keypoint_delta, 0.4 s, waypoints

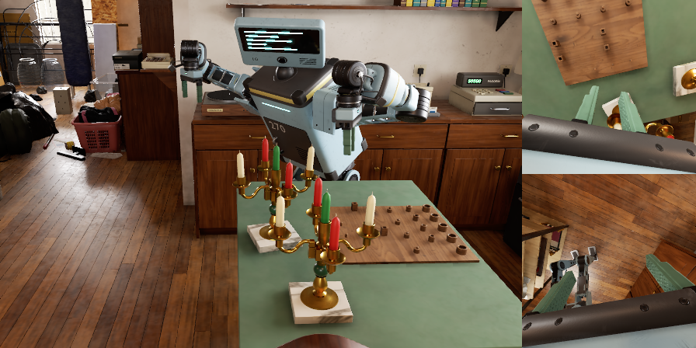R -296 468 2028, 0 100 0, -63 0 78, 110. L 253 428 1244, 8 99 -7, -39 -3 -92, 32. Base. Camera 702, 0 38 93, 100 -1 0

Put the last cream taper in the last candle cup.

R500500500 L537491516501500501501500501 B500500500
